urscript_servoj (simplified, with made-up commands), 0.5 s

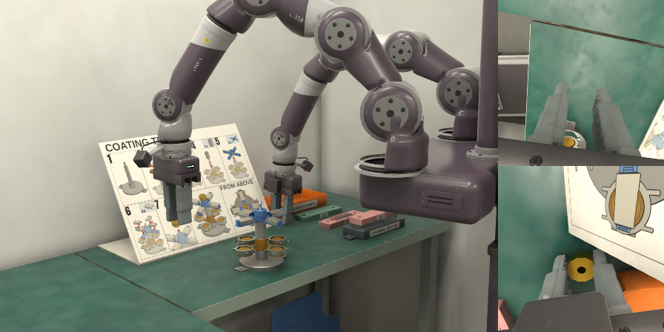R joints -5 56 22 72 -2 25 -80, 536 -151 18, 8 -1 -100, 99 -7 8, 27. L joints 23 32 17 96 0 35 -125, 440 351 158, -1 0 -100, 98 -20 -1, 28. Torso joints 729. Base. Camera -443 1281 519, 59 -78 -20, -80 -60 -3
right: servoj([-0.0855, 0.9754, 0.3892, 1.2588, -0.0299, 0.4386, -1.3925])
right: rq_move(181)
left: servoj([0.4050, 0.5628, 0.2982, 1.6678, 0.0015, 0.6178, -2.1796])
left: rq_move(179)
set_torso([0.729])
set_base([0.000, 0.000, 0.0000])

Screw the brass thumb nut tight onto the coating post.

right: servoj([-0.1067, 0.7852, 0.3804, 1.3793, -0.0225, 0.5161, -1.4557])
right: rq_move(255)
